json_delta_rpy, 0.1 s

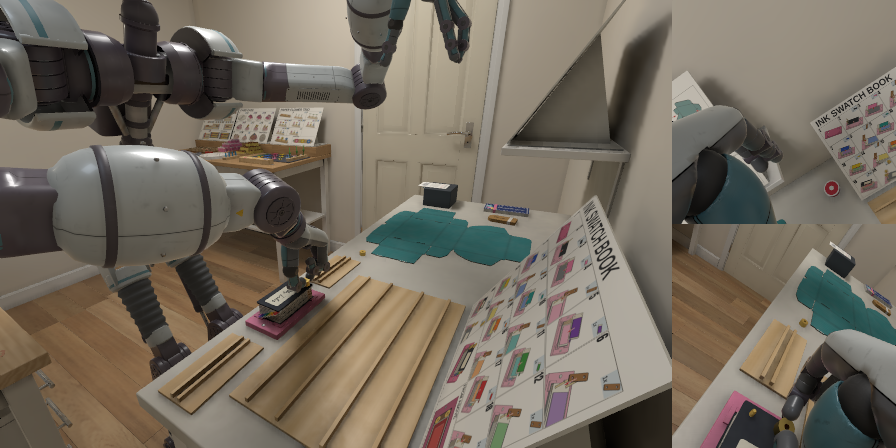R 527 9 48, -1 0 -100, 0 100 0, 4, tips 24 41 132, 27 74 135, 9 56 86. L 660 240 496, 0 0 -100, -100 0 0, 119, tips 22 14 152, 30 -130 154, 6 -130 154. Base. Camera 906 -455 412, -51 78 -36, 84 54 -2

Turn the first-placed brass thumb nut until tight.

{"right": {"grip": 0.08}}
